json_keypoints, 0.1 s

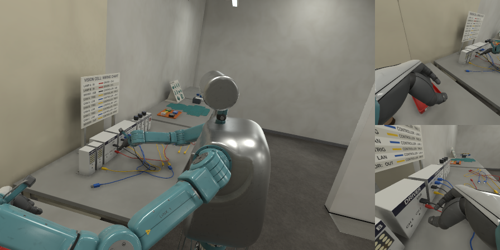R 612 -280 109, 67 0 -74, 1 -100 0, 11, tips 15 28 124, 16 65 126, 6 44 74. L 516 402 232, -23 -63 -74, -94 34 0, 16, tips 15 -25 124, 16 -68 125, 7 -43 74. Base. Camera 54 820 694, 16 -94 -31, -97 -21 14
{"right": {"points": [532.1, -280.1, 197.9, 612.2, -264.4, 108.5, 612.3, -295.7, 108.6], "thumb": [15.0, 28.3, 124.4], "index": [15.6, 65.4, 125.6], "middle": [6.4, 43.6, 73.7]}, "left": {"points": [543.6, 477.2, 321.2, 498.9, 408.0, 232.2, 532.6, 395.6, 232.1], "thumb": [14.9, -24.8, 123.8], "index": [15.5, -68.2, 125.2], "middle": [6.6, -43.3, 74.2]}, "base": [0.0, 0.0, 0.000]}

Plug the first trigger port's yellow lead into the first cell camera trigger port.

{"right": {"points": [528.4, -232.3, 184.1, 608.0, -215.4, 94.4, 608.6, -247.3, 94.6], "thumb": [15.3, 28.3, 124.7], "index": [15.6, 66.0, 125.8], "middle": [6.5, 43.2, 73.3]}, "left": {"points": [543.5, 477.1, 321.4, 498.6, 407.8, 232.4, 532.8, 395.3, 232.3], "thumb": [15.1, -24.8, 123.9], "index": [15.5, -68.1, 125.2], "middle": [6.6, -43.2, 74.2]}, "base": [0.0, -0.1, 0.000]}
